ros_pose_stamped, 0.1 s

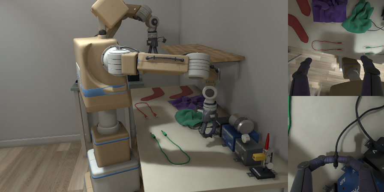R 431 -312 34, 0 0 -100, 94 34 0, 4, tips 0 -11 128, 0 10 129. L 344 160 343, 0 0 -100, 0 -100 0, 126, tips 0 75 146, 0 -74 147. Base. Camera -180 -1146 581, 31 90 -31, 94 -34 -5
right_pose: {position: {x: 0.4313, y: -0.3117, z: 0.0340}, orientation: {x: 0.573, y: 0.819, z: -0.001, w: 0.002}}
right_gripper: {position: 0.0041}
right_thumb: {thumb_x: 0.0000, thumb_y: -0.0106, thumb_z: 0.1279}
right_index: {index_x: 0.0000, index_y: 0.0102, index_z: 0.1293}
left_pose: {position: {x: 0.3438, y: 0.1597, z: 0.3434}, orientation: {x: -1.000, y: 0.000, z: 0.001, w: 0.000}}
left_gripper: {position: 0.1261}
left_thumb: {thumb_x: 0.0000, thumb_y: 0.0746, thumb_z: 0.1460}
left_index: {index_x: 0.0000, index_y: -0.0740, index_z: 0.1466}
base: {forward: 0.0000, left: 0.0000, turn_left: 0.000}

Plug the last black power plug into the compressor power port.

right_pose: {position: {x: 0.4397, y: -0.3140, z: 0.0349}, orientation: {x: 0.400, y: 0.916, z: -0.001, w: 0.001}}
right_gripper: {position: 0.0000}
right_thumb: {thumb_x: 0.0000, thumb_y: 0.0111, thumb_z: 0.1111}
right_index: {index_x: 0.0000, index_y: -0.0237, index_z: 0.0982}
left_pose: {position: {x: 0.3438, y: 0.1595, z: 0.3435}, orientation: {x: -1.000, y: 0.000, z: 0.001, w: 0.000}}
